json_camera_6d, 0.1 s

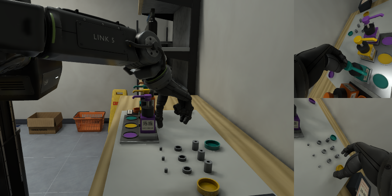R 65 59 528, 0 97 24, 88 -11 46, 59, tips 13 3 104, 20 75 105, 5 75 105, -8 33 55, -18 32 50. L -4 -68 965, 0 97 23, -84 -12 53, 0, tips 13 -38 101, 19 -43 103, 5 -43 103, -8 -34 53, -18 -33 49. Base. Camera 1217, 0 -97 -24
{"right": {"position": [0.065, 0.059, 0.528], "rotation": [-0.479, -0.212, 0.852, 0.878, -0.115, 0.465], "gripper": 0.059, "thumb": [0.013, 0.003, 0.104], "index": [0.020, 0.075, 0.105], "middle": [0.005, 0.075, 0.105], "ring": [-0.008, 0.033, 0.055], "little": [-0.018, 0.032, 0.050]}, "left": {"position": [-0.004, -0.068, 0.965], "rotation": [-0.545, 0.197, -0.815, -0.839, -0.122, 0.531], "gripper": 0.000, "thumb": [0.013, -0.038, 0.101], "index": [0.019, -0.043, 0.103], "middle": [0.005, -0.043, 0.103], "ring": [-0.008, -0.034, 0.053], "little": [-0.018, -0.033, 0.049]}, "base": [0.000, 0.000, 0.000]}

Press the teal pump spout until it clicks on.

{"right": {"position": [0.065, 0.058, 0.529], "rotation": [-0.479, -0.211, 0.852, 0.878, -0.114, 0.465], "gripper": 0.060, "thumb": [0.013, 0.003, 0.104], "index": [0.020, 0.075, 0.105], "middle": [0.005, 0.074, 0.105], "ring": [-0.008, 0.033, 0.055], "little": [-0.017, 0.032, 0.050]}, "left": {"position": [-0.005, -0.061, 0.968], "rotation": [-0.544, 0.195, -0.816, -0.839, -0.130, 0.528], "gripper": 0.000, "thumb": [0.013, -0.036, 0.103], "index": [0.019, -0.045, 0.104], "middle": [0.005, -0.046, 0.104], "ring": [-0.008, -0.034, 0.051], "little": [-0.017, -0.033, 0.046]}, "base": [0.000, 0.000, 0.000]}
